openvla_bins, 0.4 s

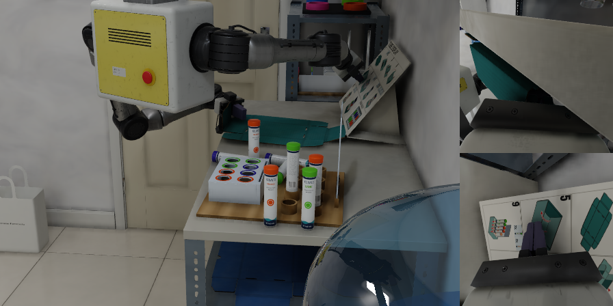R 469 -279 2333, 61 44 66, 71 -67 -22, 0. L 43 -137 2214, 60 41 -69, 80 -21 57, 0. Base. Camera 1528, 0 -94 -34

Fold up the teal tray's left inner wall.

129 128 128 128 128 128 14 127 130 123 128 128 128 0 128 128 128
